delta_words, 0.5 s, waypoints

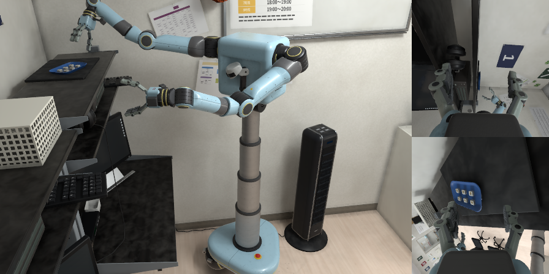R -631 379 1713, -24 80 -55, 29 60 74, 89. L -326 466 1210, -100 0 10, 0 -100 -2, 104. Camera 1221, -2 47 88, 100 3 0

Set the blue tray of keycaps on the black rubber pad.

R up 3 away 2 tipaway 0 open 15 L near 1 tipaway 0
